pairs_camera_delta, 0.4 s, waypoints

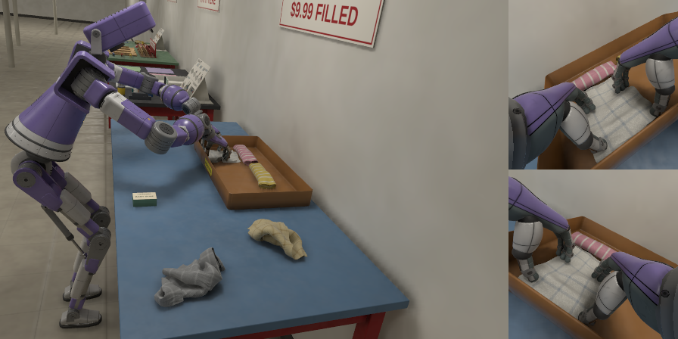R -180 -62 1879, -18 81 56, 89 -10 44, 71, tips 15 4 125, 21 90 126, 4 90 125, -12 90 122. L -211 -104 1966, -7 98 16, -98 -4 -20, 62, tips 15 -8 125, 21 -86 126, 4 -85 125, -12 -86 121. Base. Camera 694, 12 -92 -37

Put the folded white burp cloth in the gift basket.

R: position x=+5 y=+4 z=+4 rotation rx=-0.1 ry=-0.5 rz=-0.4 grip=+4 thumb thumb_x=+0 thumb_y=-2 thumb_z=+0 index index_x=+0 index_y=+2 index_z=+0 middle middle_x=+0 middle_y=+2 middle_z=+0 ring ring_x=+0 ring_y=+3 ring_z=+0 | L: position x=+5 y=+4 z=+4 rotation rx=+0.5 ry=+0.4 rz=-0.1 thumb thumb_x=+0 thumb_y=+0 thumb_z=+0 index index_x=+0 index_y=+0 index_z=+0 middle middle_x=+0 middle_y=+0 middle_z=+0 ring ring_x=-1 ring_y=-1 ring_z=+0 | base forward=+1 left=+1 turn_left=+0.0
